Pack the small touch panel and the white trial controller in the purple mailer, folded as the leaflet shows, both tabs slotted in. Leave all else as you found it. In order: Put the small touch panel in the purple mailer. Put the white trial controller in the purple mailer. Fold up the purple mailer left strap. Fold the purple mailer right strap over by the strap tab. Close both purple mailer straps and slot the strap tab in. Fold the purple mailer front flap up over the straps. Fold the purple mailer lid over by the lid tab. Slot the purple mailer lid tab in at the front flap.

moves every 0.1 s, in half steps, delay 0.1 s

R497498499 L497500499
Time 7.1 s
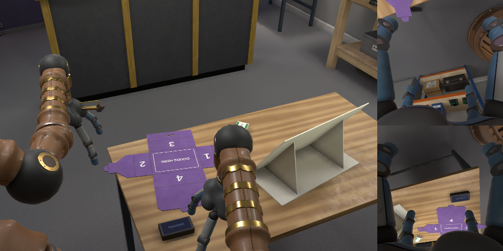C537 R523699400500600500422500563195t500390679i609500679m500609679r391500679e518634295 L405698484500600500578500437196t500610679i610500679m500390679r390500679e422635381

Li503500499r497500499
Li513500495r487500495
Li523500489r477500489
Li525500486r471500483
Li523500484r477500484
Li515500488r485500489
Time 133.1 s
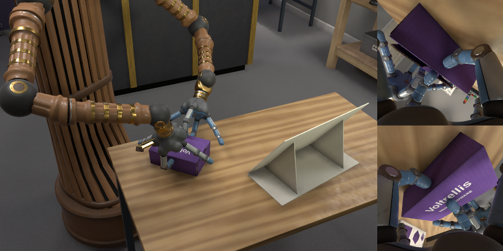C537 R486741525515591538534459584047t500463665i646500658m501530659r354500657e377648477 L497743552470555423521583551024t500522662i646500658m500479662r354500657e510684708

R502512510494500502500t500507496m498508508 Lm500511496
Rm498509509
Rt500508496m498510510
Rm498511511 Lm500510497
Rt500508495
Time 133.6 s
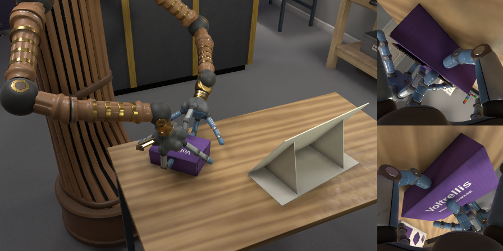C537 R486741525515592536535461585047t500464664i646500658m501530659r354500657e378647477 L497743552470556423521583551023t500522662i646500658m500479661r354500657e510684708

Rt500508495m498512511 Lm500509498
Rt500508495m498513510 Lm500509499
Rt500509495 Lt500500501m500508499
Rm498514511 Lm500508500
Rt500509495 Lt500499502
R504508509500500500500t500509494m497515511 Lm500507500
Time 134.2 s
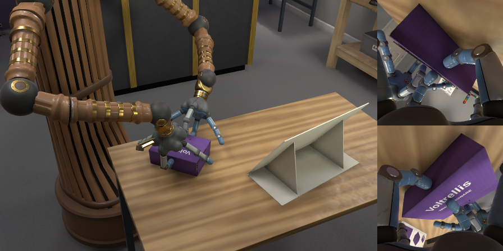C537 R486741525515592536535461585046t500465664i646500658m500531661r354500657e378647477 L497743552470556423521583552023t500522662i646500658m500480661r354500657e510684709

R502506506504500499500t500509494 Lt500499501m500507500
R501506504504498499500m497515510 Lm499507501
R499504503504498499500t500507496m498513508 Lm499506501
R499504503504500499500t500502499m500499500r501500501
R498502501504500499500i496500503m501490495r506500505
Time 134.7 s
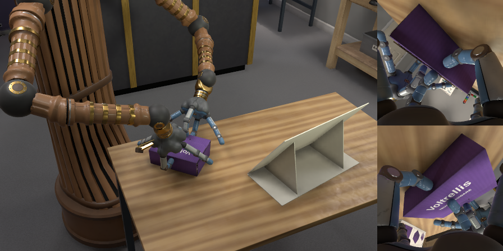C537 R486741524516590540533457584051t500468662i646500658m499539667r354500657e376648477 L497742552470556423521583552023t500522663i646500658m500479662r354500657e510684709

R497500499504500499500t500503499i492500507m501485492r507500506 Lm499505501
R497500499504500499500i492500507r508500506
R499500496504500499500i492500506m500493496r508500506
Ri492500506r508500506
Rt500501500i493500505m500501500r508500505 Lt500500499
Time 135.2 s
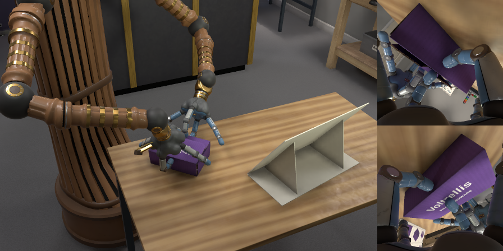C537 R485741523517588543533453582039t500470662i638500665m500528661r363500665e374650478 L497743552469555422521583551025t500521663i646500658m500476665r354500657e510684708

Ri494500504m500502501r508500505 Lm499509497
Ri498500501m500503501
Ri501500499m500501502r501500500
Rt500501500m500501502r496500498 Lm500509496
Ri504500497m500501502r493500496 Lm500510496
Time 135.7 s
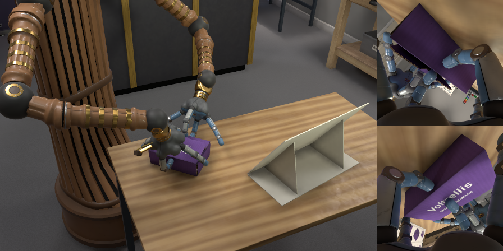C537 R485740523518588544533453582039t500470662i631500670m500529660r372500671e373650478 L496743552469555422521583551026t500521663i646500658m500476665r354500657e509684708

Ri505500496r492500495 Lm500510495
R498504501i506500495m500502502r493500495
Ri506500496r494500495 Lm500511495
R498506501t500497501i505500496m500503502r495500496 Lm500511495
Rt500496501i508500493m500504502r492500493
